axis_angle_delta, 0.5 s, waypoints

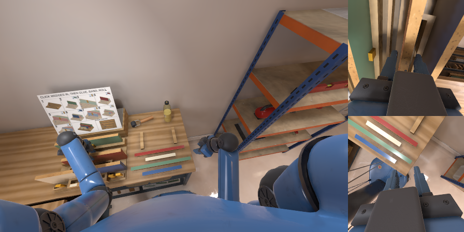R 345 -180 254, 30 30 -91, 71 -71 0, 36. L 442 444 138, -1 0 -100, -100 -3 1, 40. Base. Camera 102 -11 918, 58 -9 -81, -15 -99 0

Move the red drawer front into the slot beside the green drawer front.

right position: 0.0 0.0 0.0
left position: 0.0 0.0 -1.0; rotation: 0.66 -0.73 0.19 0.1; gripper: 0.0
base: 0.0 0.0 0.0
